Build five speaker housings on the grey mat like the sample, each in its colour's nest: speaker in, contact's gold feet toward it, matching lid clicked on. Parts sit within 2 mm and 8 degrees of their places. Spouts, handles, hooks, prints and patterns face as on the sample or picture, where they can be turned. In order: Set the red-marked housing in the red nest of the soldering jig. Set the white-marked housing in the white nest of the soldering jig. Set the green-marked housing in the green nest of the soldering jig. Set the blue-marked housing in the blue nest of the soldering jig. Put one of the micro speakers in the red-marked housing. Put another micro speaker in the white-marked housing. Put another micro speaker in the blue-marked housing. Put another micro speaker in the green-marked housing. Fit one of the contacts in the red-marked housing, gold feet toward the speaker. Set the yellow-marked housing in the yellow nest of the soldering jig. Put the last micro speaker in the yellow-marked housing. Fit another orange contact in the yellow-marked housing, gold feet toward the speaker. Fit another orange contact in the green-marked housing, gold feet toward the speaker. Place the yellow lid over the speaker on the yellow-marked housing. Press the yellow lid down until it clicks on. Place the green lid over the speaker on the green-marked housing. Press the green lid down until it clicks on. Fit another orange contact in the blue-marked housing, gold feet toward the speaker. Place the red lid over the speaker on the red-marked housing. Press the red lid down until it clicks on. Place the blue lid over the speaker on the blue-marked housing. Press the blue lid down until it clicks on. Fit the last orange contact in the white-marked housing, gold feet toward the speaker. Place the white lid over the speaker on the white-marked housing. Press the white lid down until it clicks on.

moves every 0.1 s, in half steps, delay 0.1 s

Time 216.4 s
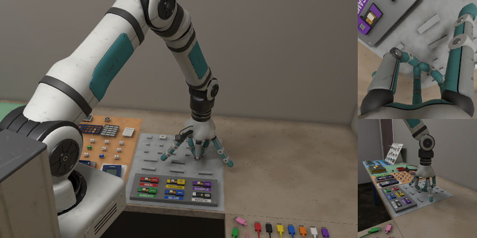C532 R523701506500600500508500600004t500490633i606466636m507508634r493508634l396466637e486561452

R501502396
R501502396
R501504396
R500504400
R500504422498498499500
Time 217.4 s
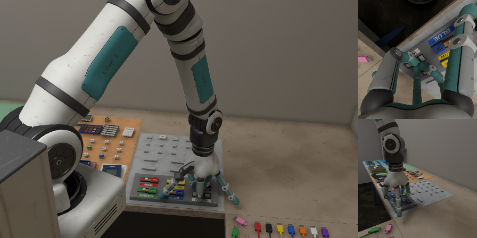C532 R523702469500600500506500600004t500490633i606466636m507508634r493508634l396466637e491549436

hold
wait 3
R498502499
R497506501
R497508501
R501506498
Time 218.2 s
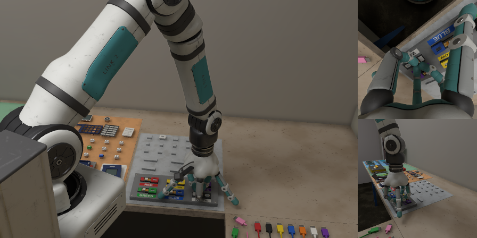C532 R523703469500600500506500600004t500490633i606466636m507508634r493508634l396466637e491549437

R503504495
R504502493
hold
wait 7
Rt500501499i502499499m498499499r501499499l498499498
Rt500499500i501500500m500499500r500499500l499500500
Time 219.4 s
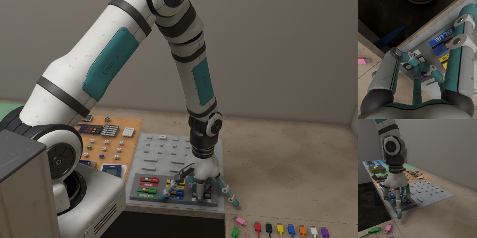C532 R523704469500600500506500600005t500490633i606466636m508508634r494508633l396466637e491550437

Rm500501500r500501500
Rt500499500m500501500r499501500
Rt500499500i499500501m500502500r499502500
Rt500498500m501502500r499502500
Rt500495500i501500499m503505500r497504500
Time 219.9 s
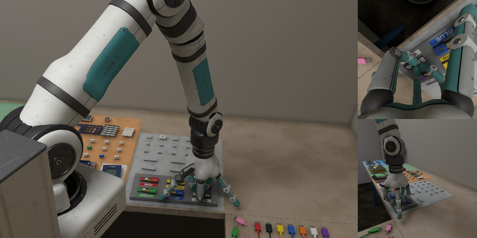C532 R523704468500600500506500600007t500489633i605466636m508509634r493509633l395466636e492550437

Rt500494500i504498496m503506500r497505500l496498497
Ri506498495m502504499l494498495
Ri506498495m500501499l494498495
Ri504498496l496499496
Ri502499498l497499497
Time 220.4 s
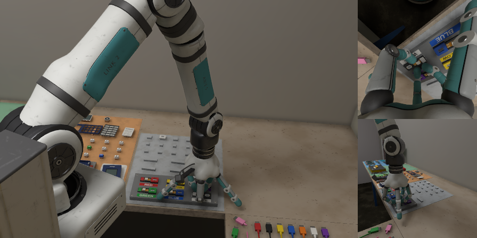C532 R523704468500600500506500600019t500483633i611464631m511514633r490514633l390464632e492550437

hold
Ri503499497r500500499l496499496
Ri502499498
hold
Rl497499497
R499494497t500497499m501503500r498503500
R499486497m502503500
R496482507t500497500l497499497
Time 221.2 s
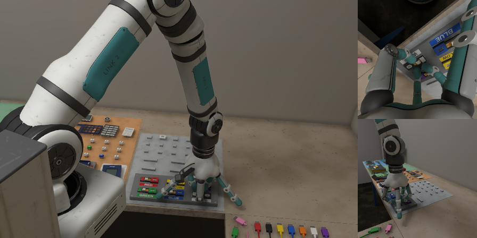C532 R523704468500600500506500600021t500481633i613463629m511515633r489515632l389464631e491550437

R489484524502502501500
R480490549
R470496576
R464498593
R462498597500502500500
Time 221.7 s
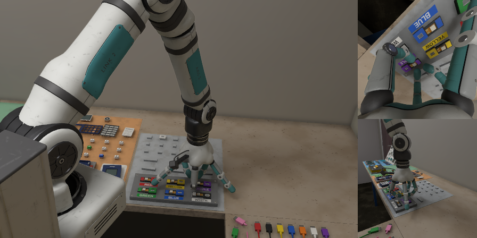C532 R518701482500600500507500600025t500479633i613463629m512517633r488517632l389464631e487549440

R463498595
R463498595
R463498595
R463500595500502500500
R463498595
